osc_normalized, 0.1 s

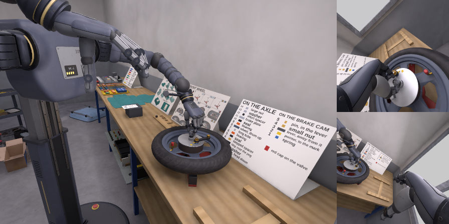R 470 -241 459, 21 15 -97, 79 55 26, 96, tips 15 -11 124, 21 103 125, 4 105 126, -13 105 122, -28 103 103. L 559 189 160, 3 -2 -100, -76 65 -3, 12, tips 15 -28 124, 16 -66 125, 6 -44 74, -10 -40 66, -22 -39 60. Base. Camera 694 -568 523, -29 89 -34, 95 32 2

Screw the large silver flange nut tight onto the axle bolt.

[0.000, 0.000, 0.000, 0.000, 0.000, 0.000, -1.00, 0.000, 0.000, 0.000, 0.000, 0.000, 0.000, 0.000, 0.000, 0.000, 0.000, 0.000, 0.000, 0.000, 0.000, 0.000, -0.001, -0.003, -0.003, -0.001, 0.002, 0.214, 0.75, 0.000, 0.000, 0.000, 0.000, 0.000, 0.000, 0.000, 0.000, 0.000, 0.000, 0.000, 0.000, 0.000, 0.000, 0.000, 0.000, 0.000, 0.000]
